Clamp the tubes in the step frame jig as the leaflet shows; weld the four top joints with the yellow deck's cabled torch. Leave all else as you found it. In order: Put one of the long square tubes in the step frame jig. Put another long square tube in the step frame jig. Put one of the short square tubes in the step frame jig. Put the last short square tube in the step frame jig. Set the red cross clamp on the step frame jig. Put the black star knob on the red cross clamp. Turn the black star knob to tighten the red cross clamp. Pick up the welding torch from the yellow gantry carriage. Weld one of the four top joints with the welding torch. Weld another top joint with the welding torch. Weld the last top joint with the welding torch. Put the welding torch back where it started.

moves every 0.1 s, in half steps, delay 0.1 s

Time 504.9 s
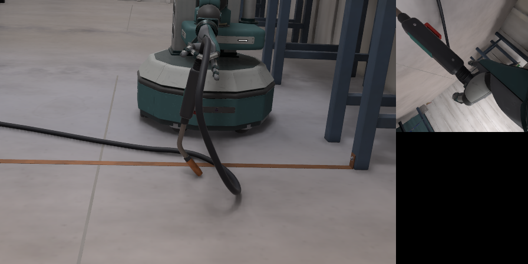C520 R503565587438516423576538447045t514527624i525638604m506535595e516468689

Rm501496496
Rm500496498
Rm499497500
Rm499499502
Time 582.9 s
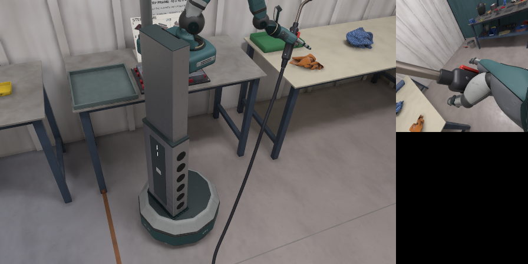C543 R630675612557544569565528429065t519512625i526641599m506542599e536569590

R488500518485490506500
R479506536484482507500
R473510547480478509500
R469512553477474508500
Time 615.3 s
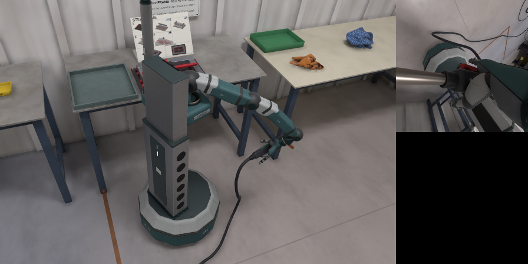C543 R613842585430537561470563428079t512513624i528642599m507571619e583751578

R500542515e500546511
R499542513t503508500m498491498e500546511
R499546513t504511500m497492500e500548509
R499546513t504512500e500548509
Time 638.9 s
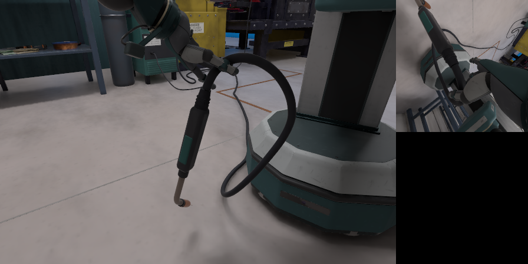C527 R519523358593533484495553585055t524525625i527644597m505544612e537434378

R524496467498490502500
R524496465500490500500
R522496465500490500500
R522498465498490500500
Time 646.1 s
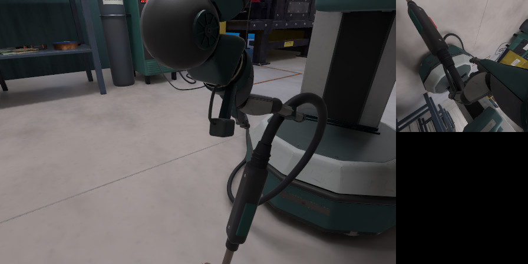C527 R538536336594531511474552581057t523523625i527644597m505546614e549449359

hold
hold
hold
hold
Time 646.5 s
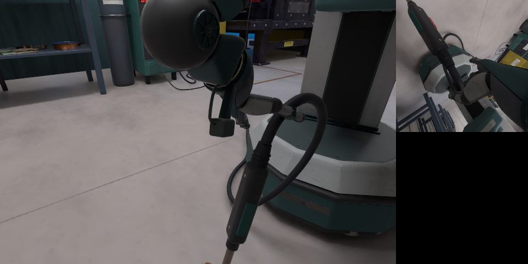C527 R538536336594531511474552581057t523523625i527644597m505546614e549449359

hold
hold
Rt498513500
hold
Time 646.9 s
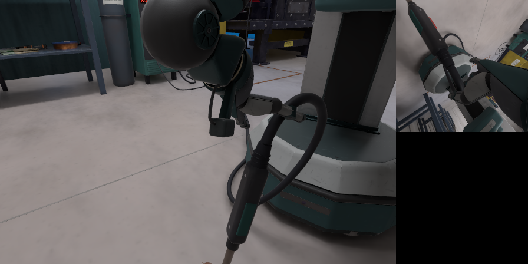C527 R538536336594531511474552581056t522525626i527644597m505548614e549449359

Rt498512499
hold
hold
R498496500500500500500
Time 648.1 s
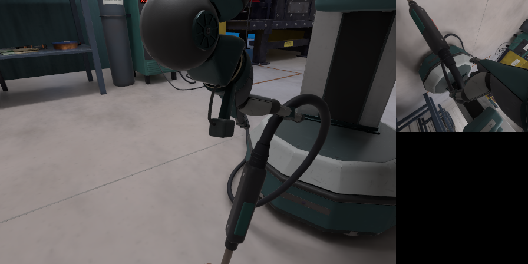C527 R538536335595531511474552581054t522527626i527644597m505549615e549449359

hold
hold
hold
hold
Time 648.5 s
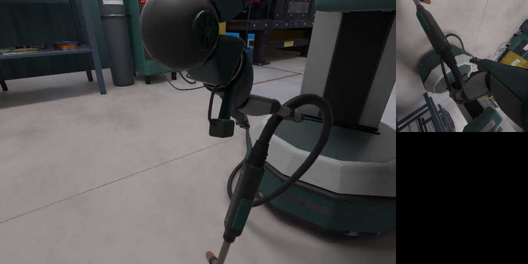C527 R538536335595531511474552581054t522527626i527644597m505549615e549449359

hold
hold
hold
hold
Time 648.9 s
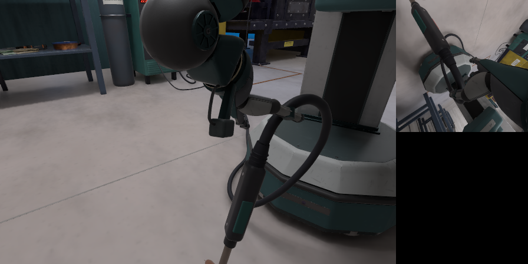C527 R538536335595531511474552581054t522527626i527644597m505549615e549449359

hold
hold
hold
hold
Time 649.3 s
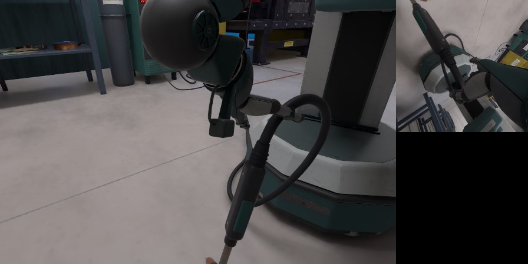C527 R538536335595531511474552581054t522527626i527644597m505549615e549449359

hold
hold
hold
hold
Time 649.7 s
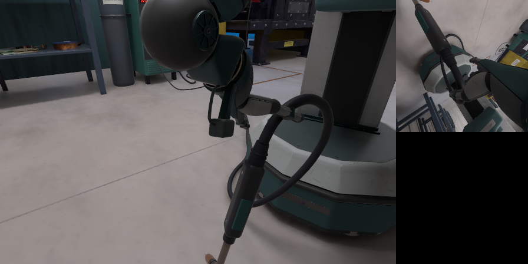C527 R538536336595531511474552581054t522527626i527644597m505549615e549449359

hold
hold
hold
hold
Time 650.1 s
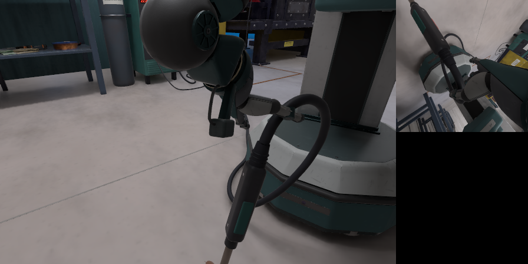C527 R538536335595531511474552581054t522527626i527644597m505549615e549449359

hold
hold
hold
hold
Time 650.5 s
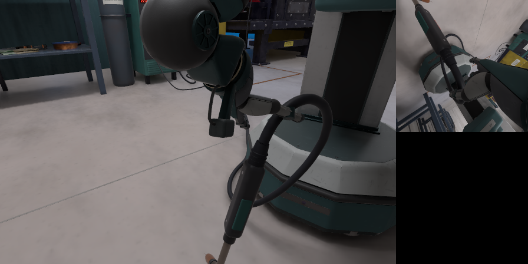C527 R538536335595531511474552581054t522527626i527644597m505549615e549449359

hold
hold
hold
hold
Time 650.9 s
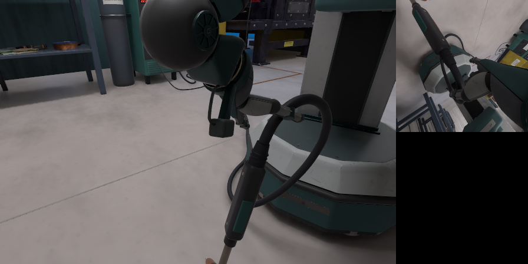C527 R538536335595531511474552581054t522527626i527644597m505549615e549449359

hold
hold
hold
hold
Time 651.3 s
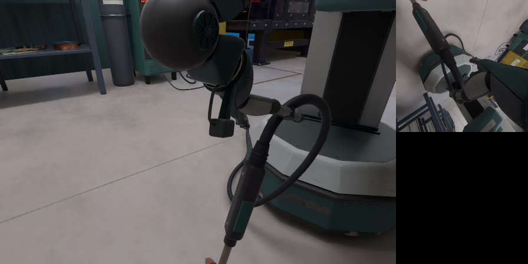C527 R538536335595531511474552581054t522527626i527644597m505549615e549449359

hold
hold
hold
hold
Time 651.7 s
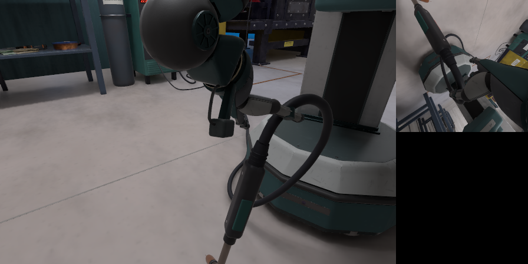C527 R538536335595531511474552581054t522527626i527644597m505549615e549449359

hold
hold
hold
hold
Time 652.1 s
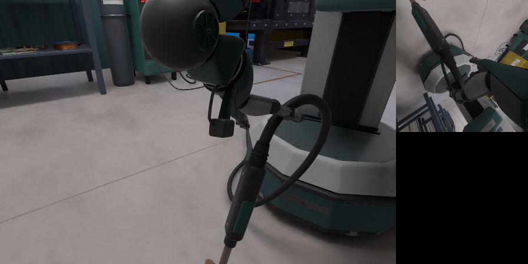C527 R538536335595531511474552581054t522527626i527644597m505549615e549449359

hold
hold
hold
hold
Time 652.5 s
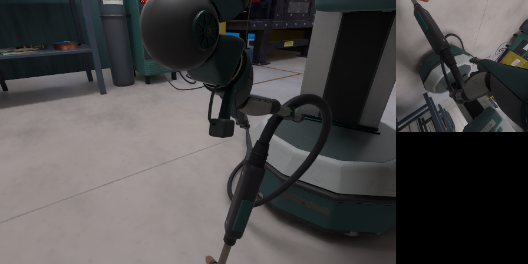C527 R538536335595531511474552581054t522527626i527644597m505549615e549449359

R498496500498500498500
R498498502497498496500
R498500502497498496500
R500500502495496495500
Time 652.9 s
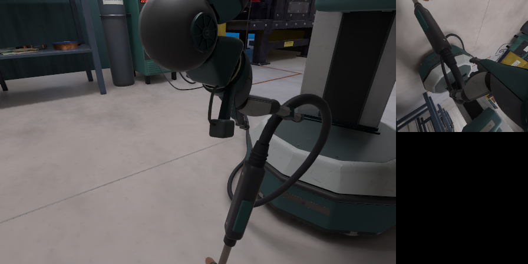C527 R538536336595529512474553580054t522527626i527644597m505549615e549450359

R500500502493494493500
R500502502493494493500
R500502502493494493500
R501502504492494491500
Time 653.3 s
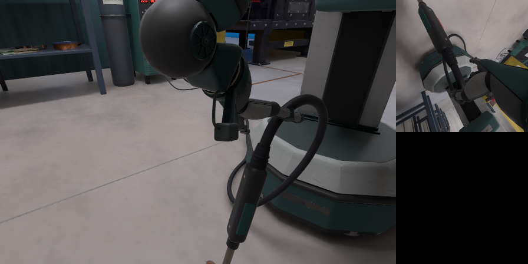C527 R538537336596525515473559576054t522527626i527644597m505549615e549452359

R501502504494494491500
R501504504495494493500
R500504502493494493500
R500502502493494493500
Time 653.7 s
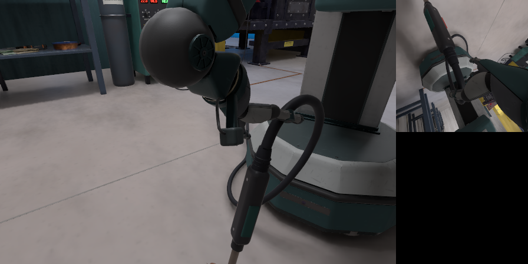C527 R539539337596520518473564572054t522527626i527644597m505549615e549455359

R500502502493494493500
R502502502492494491500
R502502502492494491500
R500502502493494493500
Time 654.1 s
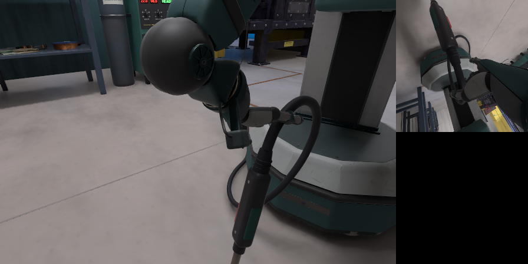C527 R539540337596515522474569567054t522528626i527644597m505549615e549457359

R500502502495494493500
R500502502495496493500
R502500502497496495500
R500498502498498498500
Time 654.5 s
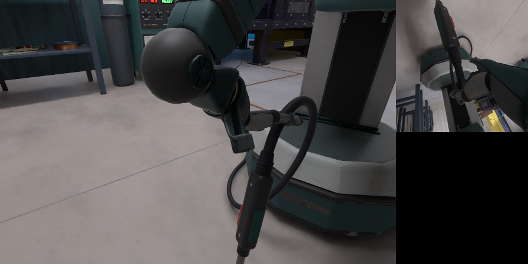C527 R539540338596511525475573564054t522528626i527644597m505549615e549460360

R500498502498498498500
hold
hold
hold
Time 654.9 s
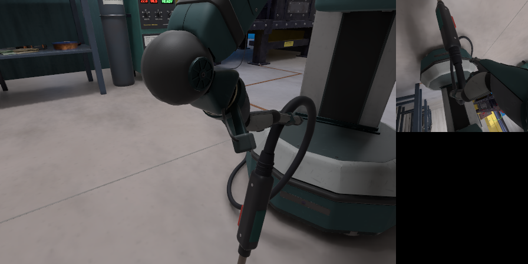C527 R540541338596510526475574563054t522528626i527644597m505549615e549460360

hold
hold
R500498498
hold
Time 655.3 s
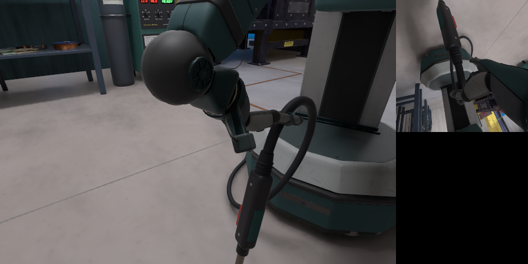C527 R539541338596511526475574563054t522528626i527644597m505549615e549460360

hold
hold
hold
Rt498500499m500490493
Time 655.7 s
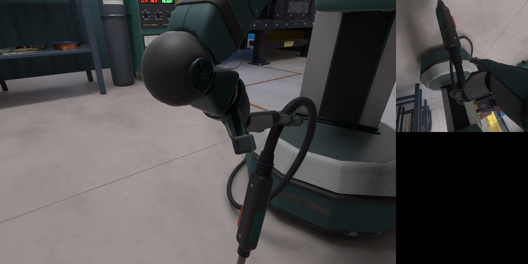C527 R539541338596511526475574563054t522528626i527644597m505549615e549461360

hold
hold
hold
hold
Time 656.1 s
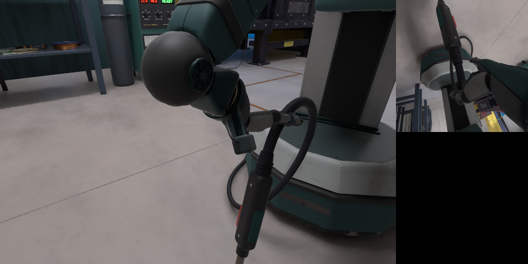C527 R540541338596510526475574563054t522527625i527644597m505548614e549461360

hold
hold
hold
hold
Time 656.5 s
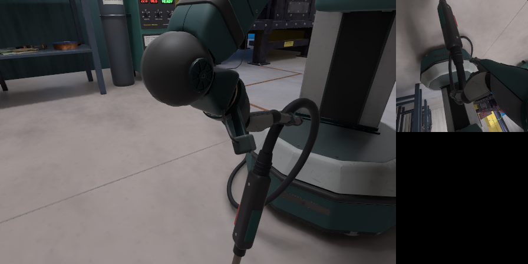C527 R540541338596510526475574563054t522527625i527644597m505548614e549461360

hold
hold
hold
hold
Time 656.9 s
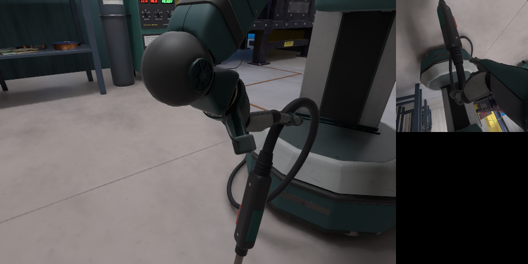C527 R540541338596510526475574563054t522527625i527644597m505548614e549461360

hold
hold
hold
hold
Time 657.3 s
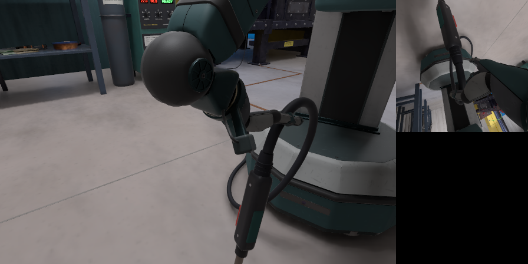C527 R540541338596510526475574563054t522527625i527644597m505548614e549461360

hold
hold
hold
hold
